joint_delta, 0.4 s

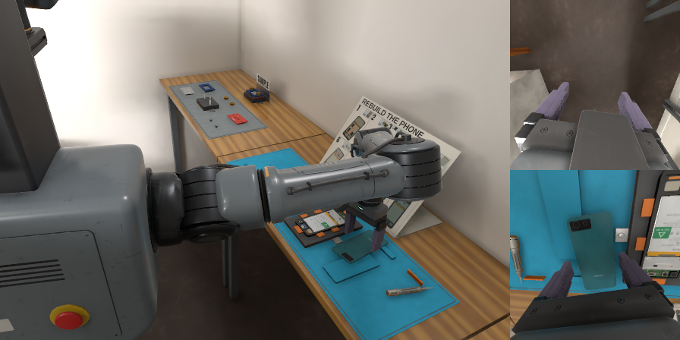R joints 34 101 -57 89 -73 8 148, 260 -681 858, -9 -2 -100, 91 40 -9, 84. L joints 22 -7 -40 87 26 -110 15, 464 -22 772, 0 0 -100, 0 -100 0, 94. Torso joints 357. Base. Camera -428 -226 1572, 82 -17 -55, -19 -98 3

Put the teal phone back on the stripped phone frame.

R499493502494497495514500 B500500500
